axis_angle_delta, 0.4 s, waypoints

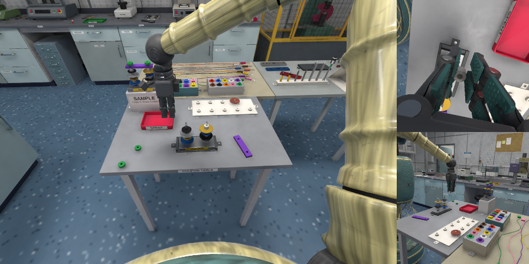R 704 -70 179, 2 1 -100, 97 -23 2, 18. Camera 129 -24 595, 70 -20 -68, -28 -96 0

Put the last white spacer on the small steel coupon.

position: -2.8 -4.5 -1.3; rotation: -0.64 0.77 -0.06 0.5; gripper: 1.0
